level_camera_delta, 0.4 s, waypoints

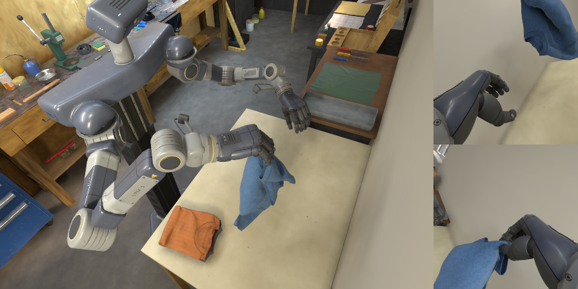R 63 498 407, 56 82 14, 79 -58 20, 0, tips 15 40 125, 22 54 126, 3 51 127, -12 47 121, -28 49 109. L 224 737 710, 16 87 -47, -29 50 82, 42, tips 15 -18 124, 21 -75 125, 4 -76 125, -13 -76 122, -27 -78 109. Base. Camera 1859, -8 75 66, 99 10 0

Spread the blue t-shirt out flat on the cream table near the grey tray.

R498500496500500500500t506541476i497475487m502486492r500500500 L499499496500500500500t500501500i500500500m501500500r500500500l500500500 B497516500
